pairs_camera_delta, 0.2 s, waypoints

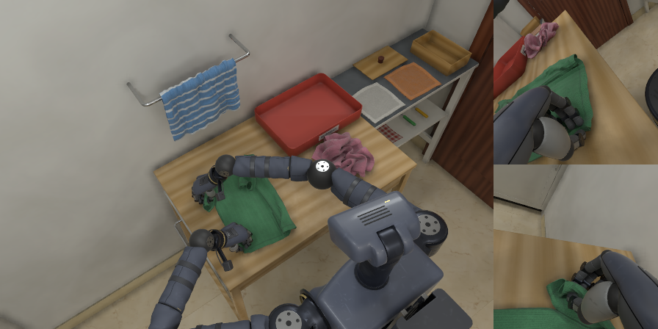R -145 134 1477, 13 57 81, -99 6 12, 2, tips 16 43 121, 21 59 124, 4 61 124, -13 59 121, -28 61 109. L -15 281 1360, 13 54 83, -79 57 -24, 7, tips 16 -40 122, 21 -60 124, 4 -63 124, -13 -61 121, -28 -63 109. Base. Camera 2099, -8 -58 -81

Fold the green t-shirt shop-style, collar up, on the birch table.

R: position x=+1 y=+0 z=+1 grip=-2 thumb thumb_x=+2 thumb_y=+15 thumb_z=-7 index index_x=-1 index_y=-9 index_z=-3 middle middle_x=+0 middle_y=-4 middle_z=-2 ring ring_x=+0 ring_y=-1 ring_z=+0 little little_x=+0 little_y=-1 little_z=+0 | L: position x=+1 y=+1 z=+2 rotation rx=-0.1 ry=+0.0 rz=+0.0 grip=-7 thumb thumb_x=+3 thumb_y=-27 thumb_z=-14 index index_x=-1 index_y=+15 index_z=-6 middle middle_x=+0 middle_y=+9 middle_z=-3 ring ring_x=+0 ring_y=+1 ring_z=+0 little little_x=+0 little_y=+3 little_z=+0 | base forward=+0 left=+0 turn_left=+0.0
